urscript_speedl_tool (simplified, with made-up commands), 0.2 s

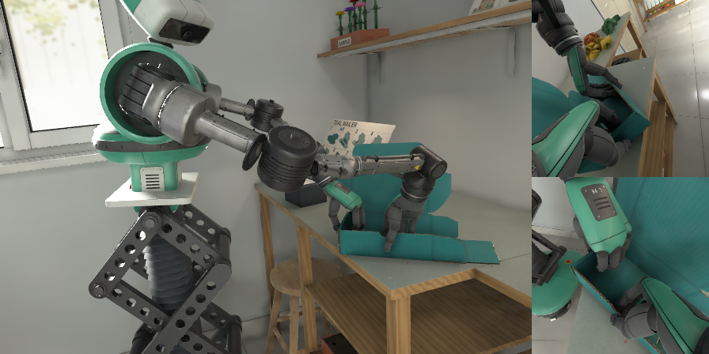R 255 393 853, -33 90 -29, 5 33 94, 0, tips 19 39 124, 20 53 126, 5 52 123, -12 45 119, -27 48 109. L 170 389 941, -7 100 4, -85 -8 51, 8, tips 17 -36 123, 20 -59 124, 4 -58 123, -13 -55 120, -28 -59 109. Base. Camera 422, -2 23 97, 100 9 0

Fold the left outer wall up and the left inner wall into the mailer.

right: speedl(in_tool([0.000, 0.000, 0.000, 0.00, 0.00, 0.00]), a=5)
right: rq_move(255)
right: set_thumb([0.000, 0.000, 0.000])
right: set_index([0.000, 0.000, 0.000])
right: set_middle([0.000, 0.000, 0.000])
right: set_ring([0.000, 0.000, 0.000])
right: set_little([0.000, 0.000, 0.000])
left: speedl(in_tool([0.000, 0.000, 0.000, 0.00, 0.00, 0.00]), a=5)
left: rq_move(244)
left: set_thumb([-0.010, 0.133, 0.064])
left: set_index([0.000, -0.068, 0.025])
left: set_middle([-0.001, -0.022, 0.008])
left: set_ring([-0.001, -0.008, 0.003])
left: set_little([0.000, 0.000, 0.000])
set_base([0.000, 0.000, 0.00])
